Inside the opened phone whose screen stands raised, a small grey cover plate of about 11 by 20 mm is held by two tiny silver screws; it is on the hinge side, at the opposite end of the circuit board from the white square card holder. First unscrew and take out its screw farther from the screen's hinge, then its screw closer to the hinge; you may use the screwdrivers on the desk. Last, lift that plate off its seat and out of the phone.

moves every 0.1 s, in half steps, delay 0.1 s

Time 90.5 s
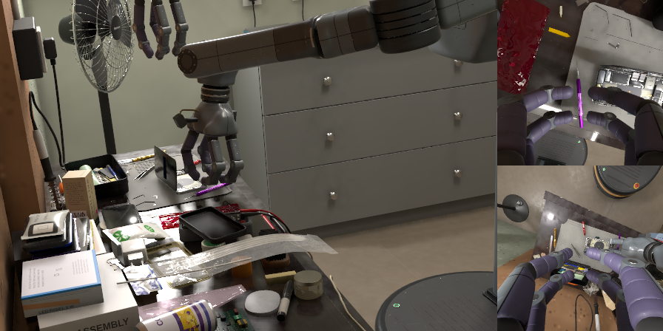C519 R441572679500600500563500422022t522479676i522520676m478520676r478480676e512529758 L462640635484598493444497583021t522520656i522480656m478480656r478520656e557552579

L502500501
hold
L500500500
hold
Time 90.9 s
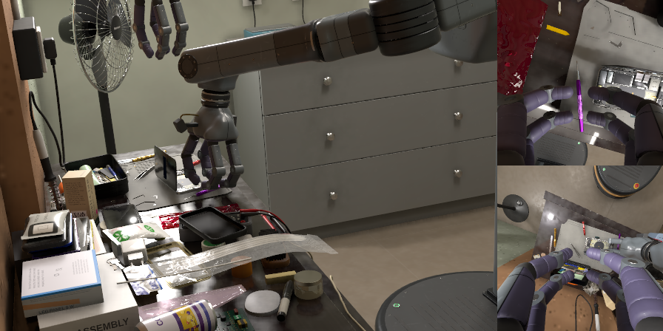C519 R441572679500600500563500422022t522479676i522520676m478520676r478480676e512529758 L462641635484598493444497583021t522520656i522480656m478480656r478520656e557552579

hold
L500502500
L500506500
L500508500
L502506501
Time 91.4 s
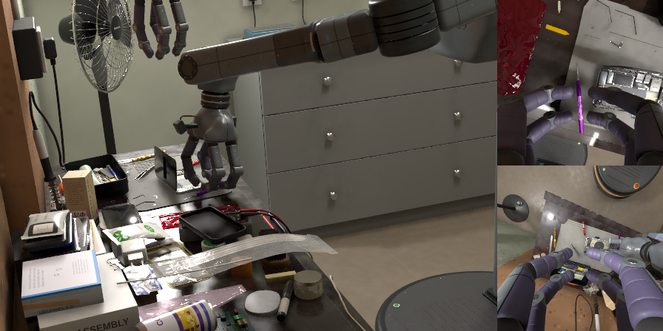C519 R441572679500600500563500422022t522479676i522520676m478520676r478480676e512529758 L462642635484598493444497583021t522520656i522480656m478480656r478520656e557553579

L502506501
L500506500
L500506500
L500506500
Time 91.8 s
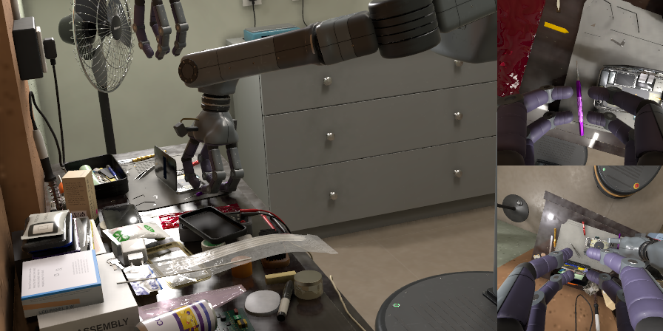C519 R441572679500600500563500422022t522479676i522520676m478520676r478480676e512529758 L462643635484598493444497583021t522520656i522480656m478480655r478520656e557553580

L500508500
L500510500m500499501
L500500500
Lm500499502
